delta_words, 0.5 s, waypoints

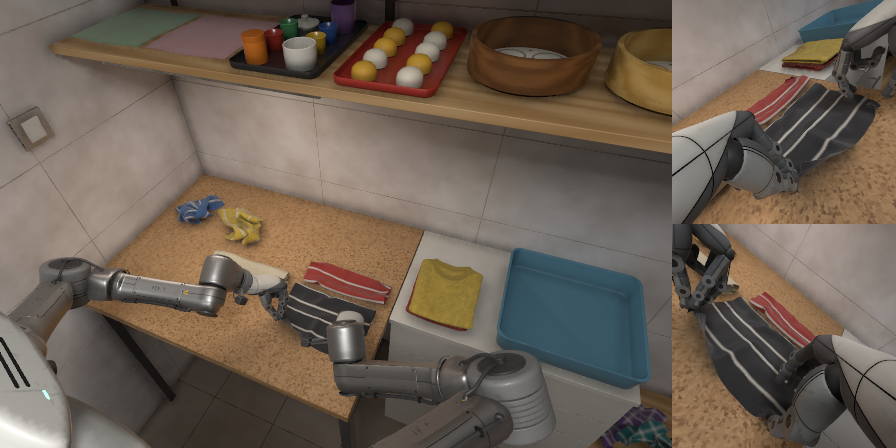R -32 958 549, -7 100 0, 17 1 98, 40, tips 14 22 134, 26 79 136, 7 77 135, -11 44 71. L -208 958 648, 12 97 -21, -77 -4 -64, 0, tips 16 -38 137, 24 -47 133, 9 -53 136, -11 -46 60. Base. Camera 1806, -4 69 72, 100 5 0

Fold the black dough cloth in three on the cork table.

R left 5 down 5 near 3 cw 5 tipright 4 close 2t500501500i500499500m500500500r500500500 L right 0t504474490i499503498m497510495r500500500 B500500500
